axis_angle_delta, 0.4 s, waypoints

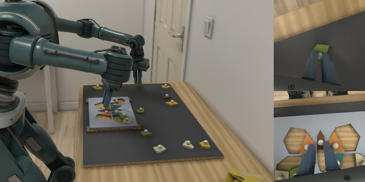R 335 13 64, -21 -3 -98, -18 98 1, 18. L 511 307 54, 9 19 -98, 86 -51 -2, 11. Base. Camera 281 -1110 571, 15 92 -37, 99 -14 4

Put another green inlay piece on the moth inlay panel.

right position: 5.8 -6.0 1.5; rotation: -0.02 0.00 -1.00 21.1; gripper: 3.6
left position: -2.2 -4.2 1.6; rotation: -0.01 0.00 -1.00 30.6; gripper: 0.0
base: 0.0 0.0 0.0
